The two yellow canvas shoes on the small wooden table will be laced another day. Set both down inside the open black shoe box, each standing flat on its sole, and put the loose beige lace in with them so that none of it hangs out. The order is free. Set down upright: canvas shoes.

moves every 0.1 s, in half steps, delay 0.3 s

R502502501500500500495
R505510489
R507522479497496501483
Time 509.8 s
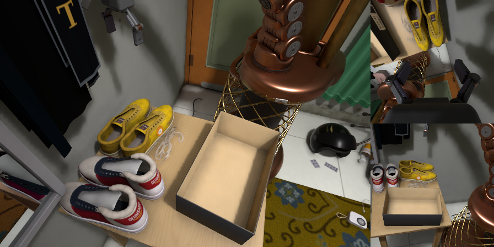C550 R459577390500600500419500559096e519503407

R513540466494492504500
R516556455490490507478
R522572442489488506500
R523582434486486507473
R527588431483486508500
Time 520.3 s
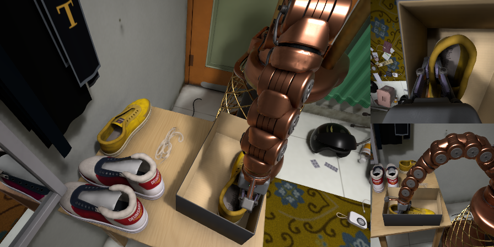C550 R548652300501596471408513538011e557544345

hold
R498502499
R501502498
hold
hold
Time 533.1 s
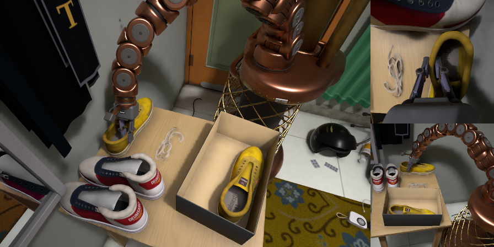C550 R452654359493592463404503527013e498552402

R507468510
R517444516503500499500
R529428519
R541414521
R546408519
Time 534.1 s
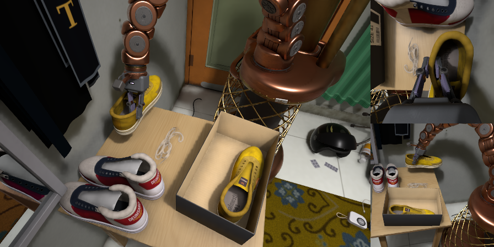C550 R463628367492592463404503528013e508530413

hold
R502500496
hold
hold
R505484502
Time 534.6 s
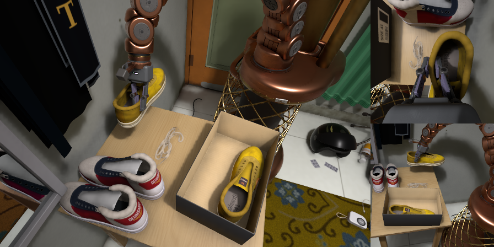C550 R466622368493592462404504527013e512524416

R511466505504500502500
R524448495
R540440481502502501500
R557452456500504500500
R573472432500504500500
R580490415500504500500
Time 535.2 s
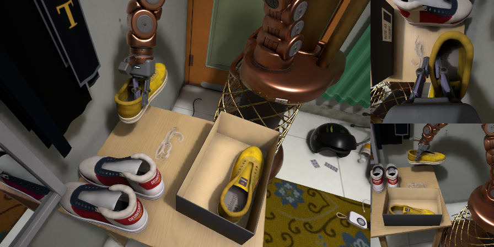C550 R469616369493593463404503527013e516519417

R579498413500504500500
R575502411498506499500
R579504413498506499500
R579504413500506500500
R579504413500504500500
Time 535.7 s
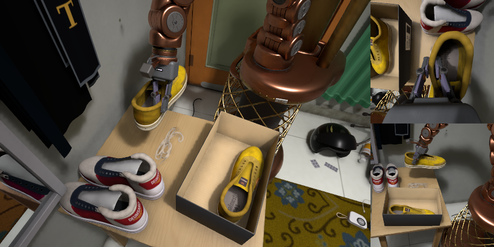C550 R487609353490592463405503532013e530511405

R579504413500504500500
R579504413500506500500
R574506413500506500500
R570512418500504500500
R556526429500502500500
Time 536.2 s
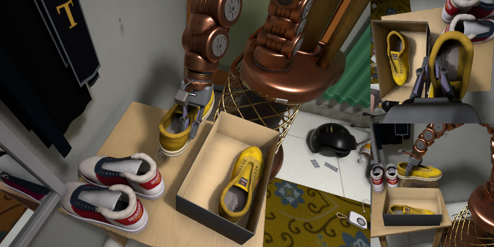C550 R507610331488592462407504537013e546511386

R538538445500502500500
R516538464
R500532480
R486522492
hold
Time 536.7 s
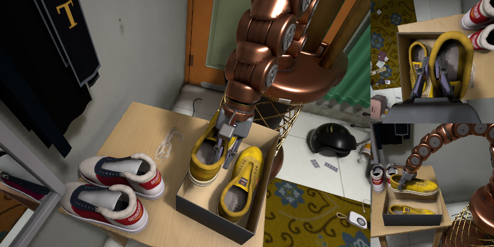C550 R526614312485591461409502541013e558515369

hold
hold
hold
hold
hold
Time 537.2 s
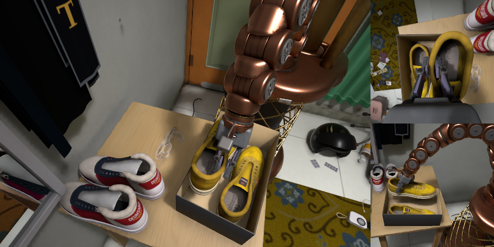C550 R526618310486591461409504541013e556519367

R503502499
hold
R496504498
hold
hold
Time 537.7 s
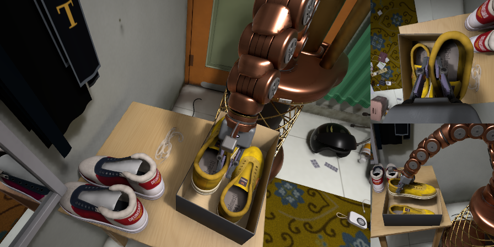C550 R527617310486591461409503541013e557518367

hold
R501516498503500497500
R500536500505502494500
R497556501
R493568501505500498500
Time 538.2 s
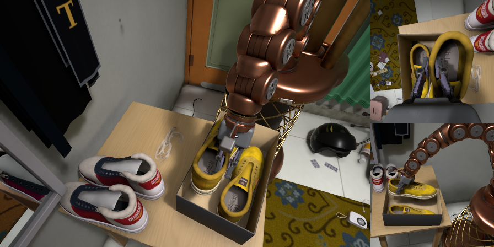C550 R527618310486591461409504541013e555519367

R493578501
R495580502
R497572501
R500566500
R503560499
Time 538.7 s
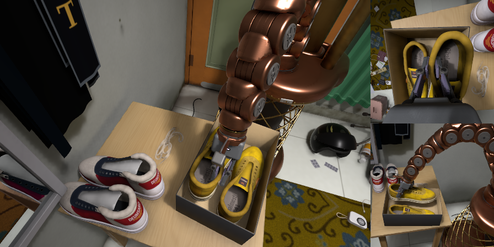C550 R525633311489592463409506542013e549529362

R501552498
R501538498
R503528499
R503514499
R501506498
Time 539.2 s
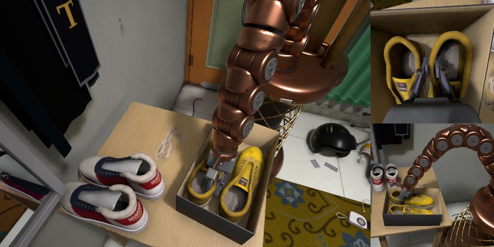C550 R525650311489592463409506542013e543541358

hold
hold
R501502498
hold
hold
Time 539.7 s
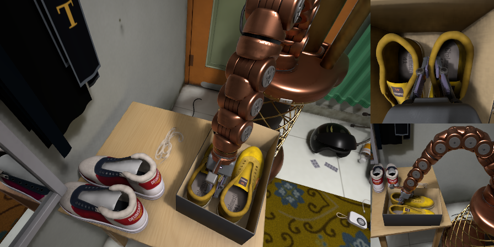C550 R525653311488592464409505542013e543544357

hold
R501502498
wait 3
R501504498500500500510
R501504498500500500509
hold
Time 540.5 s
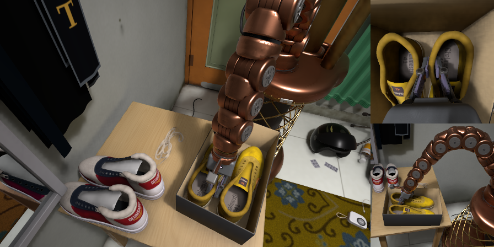C550 R525653311489592464409505542013e543544357

hold
hold
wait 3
R497504497
R495504498
hold
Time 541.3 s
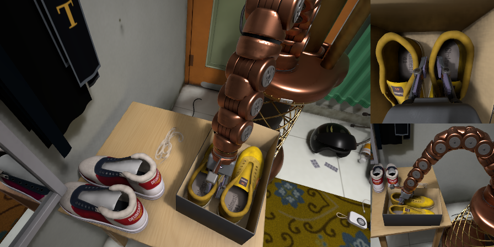C550 R525653311489592463409506542022e542544357

hold
hold
R501490503
R502474510
R507454519
R512440523
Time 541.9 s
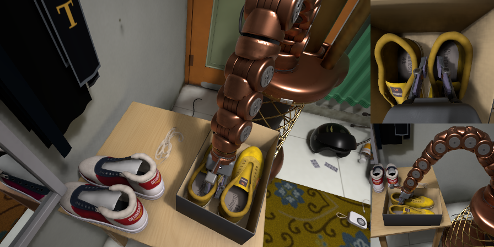C550 R525653311489592463409505542022e542544357

R514422528503500497500
R515414535509500495504
R499416546513500495500
R483428558518500495512
R456452568519500493500
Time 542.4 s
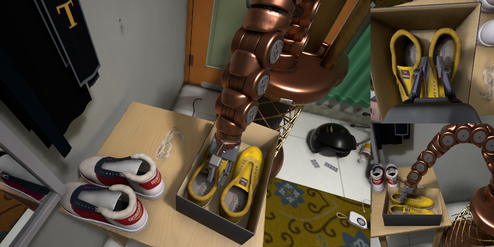C550 R527639317489593464409506542022e546532365

R435474571519502493515
R424494571519502493500
R422500570520502496515
R423504573520502496500
R422502570517500497515
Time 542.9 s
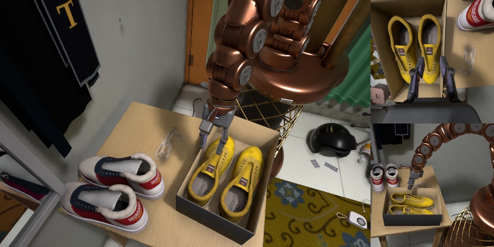C550 R519622333494597476410505543038e546518376

R422502570517502497500
R425510569519502497512
R434530563517502497500
R449550549514502498503
R473562532
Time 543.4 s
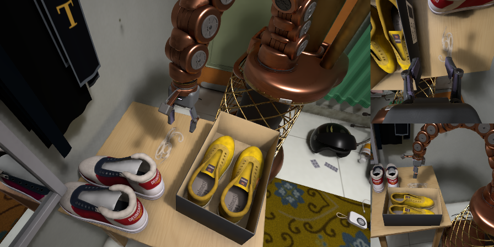C550 R498622352498599490411503545063e531519383

R494560513505500502500
R510546502
R514528498
R506514496
hold
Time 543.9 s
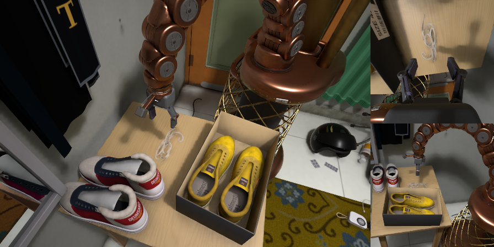C550 R485635364501600500411501546069e522527383

hold
hold
hold
hold
R500502496
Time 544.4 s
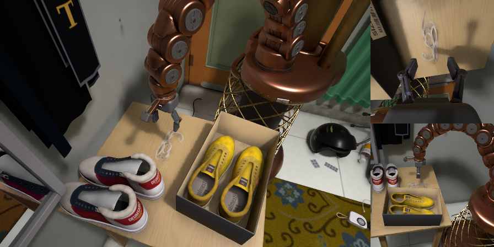C550 R487639364500600500411499546069e521530382

hold
R504500495
hold
hold
R502518496
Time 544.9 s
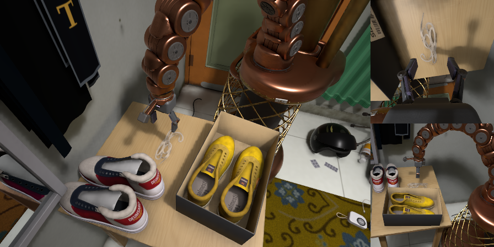C550 R485639364500600500411500546069e522529382

R502534496
R502550495
R502560495
R505572494
R508580497
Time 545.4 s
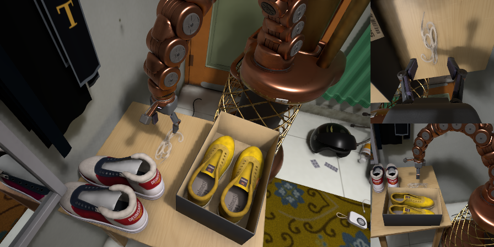C550 R486642364500600500411500546069e521531381

R508574497
R503560497
R503544497
R503530499
R501516498
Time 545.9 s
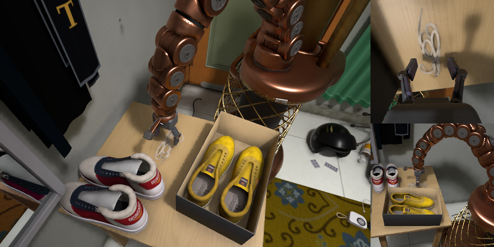C550 R487660363500600500411500546069e516545377

hold
hold
hold
hold
hold
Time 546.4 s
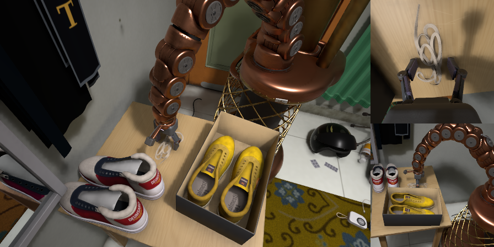C550 R487667363500600500411500546069e514550376

R505500498
R508500497
hold
R503502497
hold
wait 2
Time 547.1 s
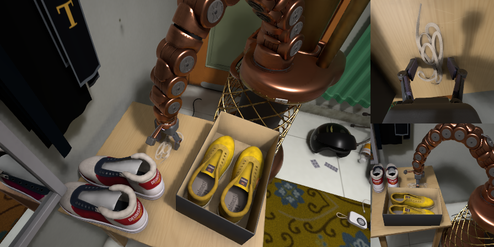C550 R488666363500600500411500546069e515549376

R502506496
R502508496
R501508498
R501508498
R502510496
R502510496
R501502498
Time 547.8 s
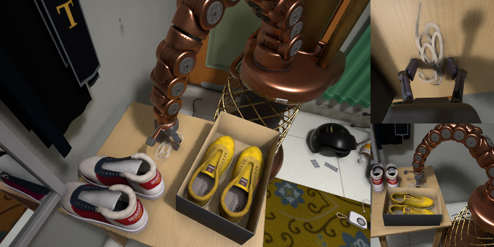C550 R488667363500600500411500546069e515550376

hold
hold
hold
hold
hold
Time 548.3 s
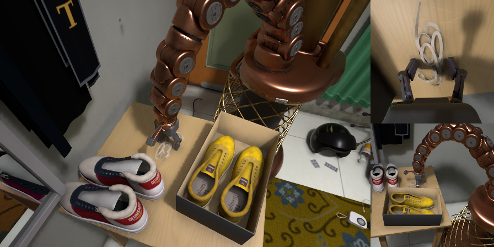C550 R488668363500600500411500546069e514551376

R502500495500500500460
R502498495500500500460
R502498496500500500460
R501500498500500500460
R501502498500500500460
R501506498500500500460
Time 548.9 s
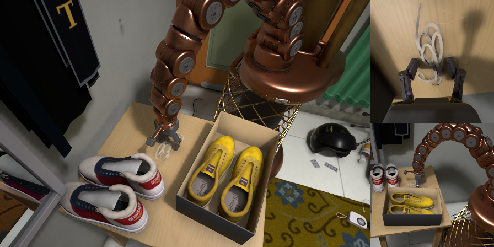C550 R488667363500600500411500546064e515550376

R502506496500500500490
R502508496500500500490
R502508496500500500490
R501508498500500500490
R499508497500500500490
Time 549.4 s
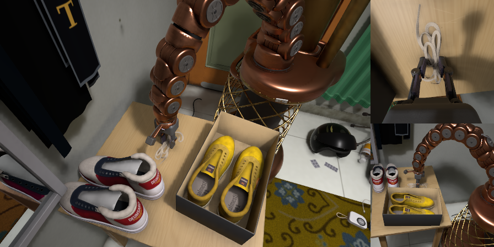C550 R488666363500600500411500546025e514550376

R499508497500500500492
R499508497500500500492
R499508497500500500493
R499508497500500500494
R500508496500500500494
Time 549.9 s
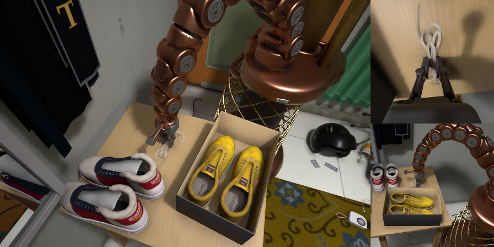C550 R488666363500600500411500546014e514550376

R500508496500500500495
R500508496500500500495
hold
hold
hold
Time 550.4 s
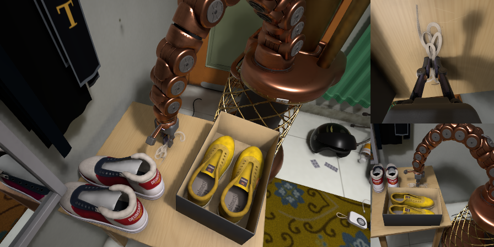C550 R488666363500600500411500546009e514550376

hold
R500492496
R500470496
R500442496
R503422497
R508402497
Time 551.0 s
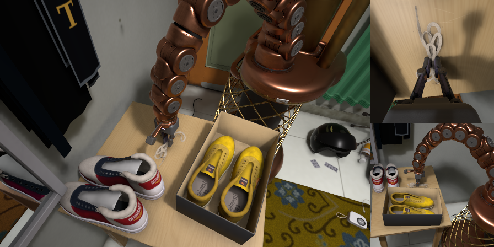C550 R488665363500600500411500546009e514550377

R504394495
R501392494
R502388496
R502390495
R508390493
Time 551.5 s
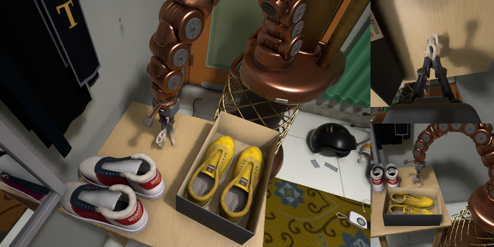C550 R488641363499600499411500546009e522532381

R529400485
R555416475
R584446465
R600476459501498498500
R608494456
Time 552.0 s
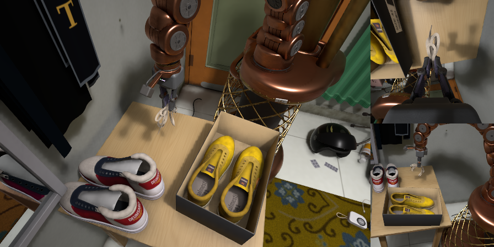C550 R492612362499600499411500546009e533513387

R608502456501498498500
R606508456
R601506456
R597506456
R591510460
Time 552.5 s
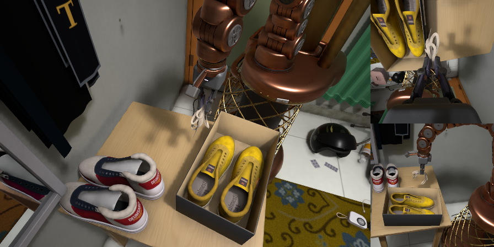C550 R519607353499600500411499545009e553506382

R572522467
R548534476
R529536485
R513530491
R502518495
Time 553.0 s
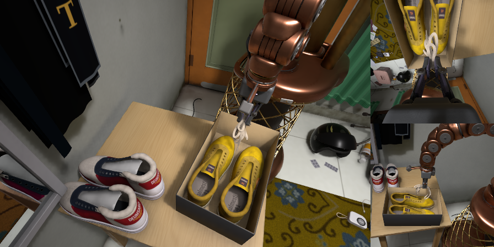C550 R545609344499600500411499545009e569506375

R499508497500498500500
hold
hold
hold
R499502497
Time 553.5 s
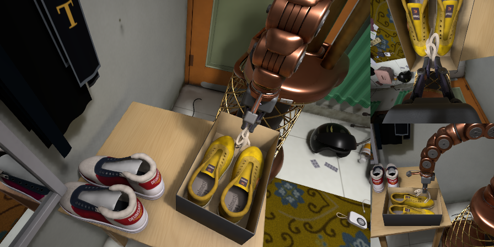C550 R548613342500600500411500545009e570509372

hold
R497502497
hold
hold
R498504499
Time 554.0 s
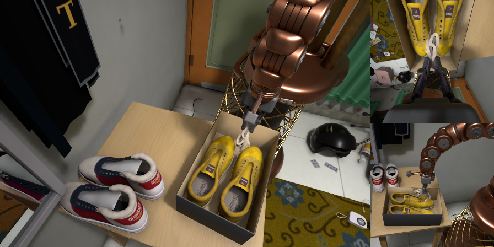C550 R548613342500600500411500545009e570509372

hold
hold
hold
hold
hold
